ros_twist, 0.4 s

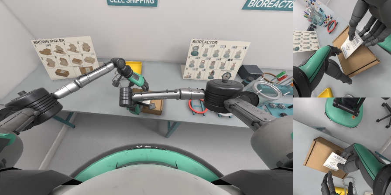R 387 30 119, 79 -27 -55, -52 18 -83, 14, tips 15 32 124, 21 61 125, 4 62 125, -13 62 121, -28 64 109. L 490 60 115, 16 10 -98, 18 98 13, 96, tips 15 12 123, 21 -106 124, 4 -106 126, -13 -107 122, -28 -105 102. Base. Head 0 54. Camera 86 0 624, 56 0 -83, 0 -100 0

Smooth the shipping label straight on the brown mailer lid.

right_twist: {linear: {x: 0.049, y: -0.009, z: -0.010}, angular: {x: 0.00, y: 0.00, z: 0.00}}
right_gripper: {position: 0.014}
right_thumb: {thumb_x: 0.000, thumb_y: 0.000, thumb_z: 0.000}
right_index: {index_x: 0.000, index_y: 0.000, index_z: 0.000}
right_middle: {middle_x: 0.000, middle_y: 0.000, middle_z: 0.000}
right_ring: {ring_x: 0.000, ring_y: 0.000, ring_z: 0.000}
right_little: {little_x: 0.000, little_y: 0.000, little_z: 0.000}
left_twist: {linear: {x: -0.013, y: 0.006, z: 0.009}, angular: {x: 0.00, y: 0.00, z: -0.02}}
left_gripper: {position: 0.096}
left_thumb: {thumb_x: 0.000, thumb_y: 0.000, thumb_z: 0.000}
left_index: {index_x: 0.000, index_y: 0.000, index_z: 0.000}
left_middle: {middle_x: 0.000, middle_y: 0.000, middle_z: 0.000}
left_ring: {ring_x: 0.000, ring_y: 0.000, ring_z: 0.000}
left_little: {little_x: 0.000, little_y: 0.000, little_z: 0.000}
cmd_vel: {linear: {x: 0.000, y: 0.000}, angular: {z: 0.000}}
head: {pan: 0.00, tilt: 0.00}
